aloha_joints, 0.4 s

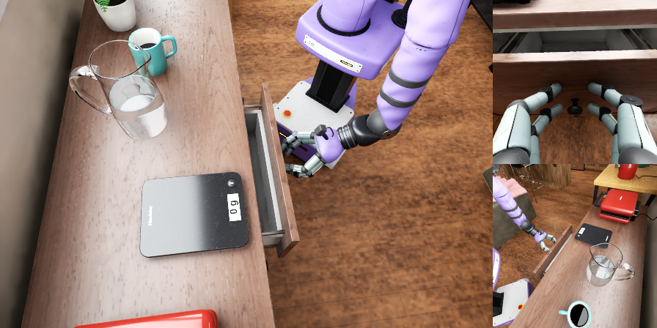R joints -37 56 6 117 -90 59 -99, 509 126 701, 58 -58 -57, -71 -71 0, 40, tips 18 -28 147, 18 29 146, -18 28 146, -18 -28 146. Torso joints 440. Camera 887 242 1401, -38 -25 -89, -62 79 4
[-0.644, 0.975, 0.098, 2.039, -1.579, 1.033, -1.726, 0.32, 0.018, -0.028, 0.147, 0.018, 0.029, 0.146, -0.018, 0.028, 0.146, -0.018, -0.028, 0.146, 0.440]

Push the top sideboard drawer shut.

[-0.526, 0.980, 0.011, 1.997, -1.711, 0.938, -1.770, 0.33, 0.019, -0.029, 0.146, 0.018, 0.028, 0.147, -0.018, 0.029, 0.146, -0.018, -0.028, 0.146, 0.440]
